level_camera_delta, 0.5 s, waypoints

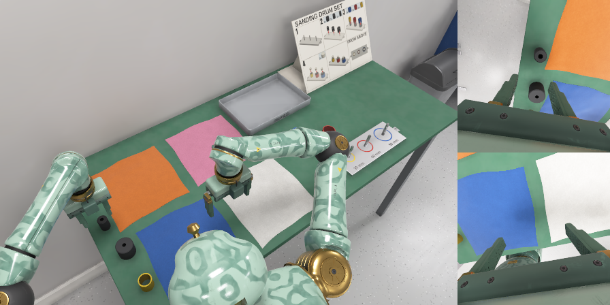R 2 815 517, 0 100 0, 82 0 58, 110. L -361 839 481, 1 100 -1, 82 0 58, 56. Base. Camera 958, 0 76 65, 100 0 0

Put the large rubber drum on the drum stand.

R500500500500500500500 L488532537501500500500 B500500500
